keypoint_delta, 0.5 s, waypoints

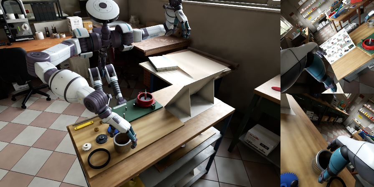R -91 665 561, 0 100 -1, 90 0 -45, 112, tips 21 -9 153, 33 124 154, 9 124 155. L 306 323 1307, 0 100 0, -49 0 87, 119, tips 21 14 152, 30 -130 154, 6 -130 154. Base. Camera 746, 0 56 83, 100 0 0

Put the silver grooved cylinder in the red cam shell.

R500506501508500495491499503t500506500i500494500m500495500 L499500500501500500501500500 B500500500
